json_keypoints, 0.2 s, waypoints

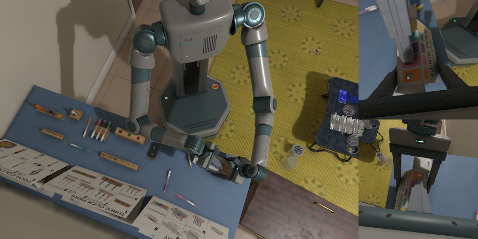R 632 -30 88, 36 45 -81, 79 -61 1, 0. L 630 -12 17, -35 -45 -82, -79 61 0, 89. Base. Camera 847 -243 1552, -33 4 -94, 23 97 -4
{"right": {"points": [588.4, -84.4, 185.9, 623.9, -23.9, 88.0, 639.7, -36.2, 88.2]}, "left": {"points": [672.1, 42.2, 115.2, 586.9, 21.6, 16.7, 673.4, -45.4, 16.7]}, "base": [0.0, 0.0, 0.000]}

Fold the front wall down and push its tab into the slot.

{"right": {"points": [588.0, -82.9, 181.5, 622.4, -22.3, 83.3, 638.3, -34.5, 83.3]}, "left": {"points": [673.7, 40.7, 112.2, 598.0, 11.5, 13.8, 666.4, -40.6, 14.2]}, "base": [0.1, -0.1, -0.001]}
